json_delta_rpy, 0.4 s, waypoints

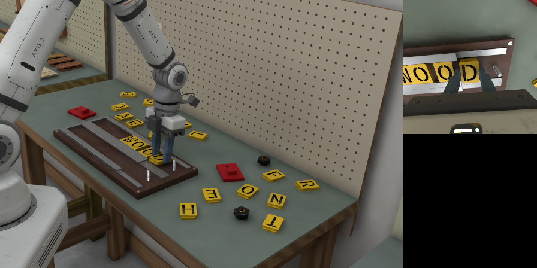R 389 -294 42, -7 7 -99, -67 -74 0, 37. Base. Camera -721 -470 651, 90 6 -43, 9 -99 6

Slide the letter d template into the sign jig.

{"arm": {"position": {"x": 2.1, "y": -1.9, "z": -4.4}, "rotation": {"roll": -2.0, "pitch": -2.0, "yaw": 0.2}, "grip": 0.27}, "base": {"forward": -0.1, "left": 0.0, "turn_left": 0.0}}
